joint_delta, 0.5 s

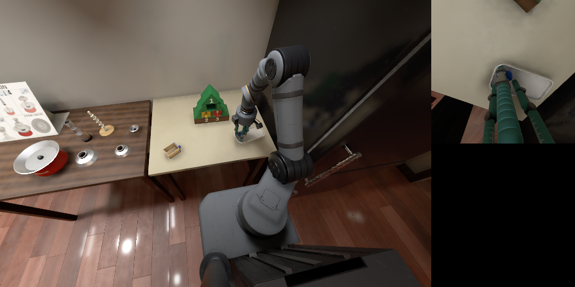R joints 47 -52 34 119 -8 32 -78, 495 -86 832, 0 0 -100, 96 -26 0, 46. Torso joints 721. Camera 9 156 1541, 54 -10 -84, -18 -98 0

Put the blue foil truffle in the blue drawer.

R500500500501500498501486
